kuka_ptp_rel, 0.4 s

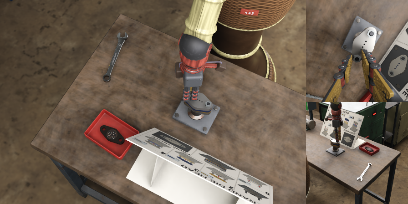R joints 19 24 41 89 0 26 61, 538 -170 135, 0 0 -100, 98 19 0, 24. Torso joints 371. Camera 1139 -167 1356, -41 -8 -91, -15 99 -2

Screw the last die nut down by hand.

PTP_REL {A1 -0.03, A2 -0.03, A3 -0.02, A4 0.02, A5 -0.19, A6 -0.05, A7 -47.81}
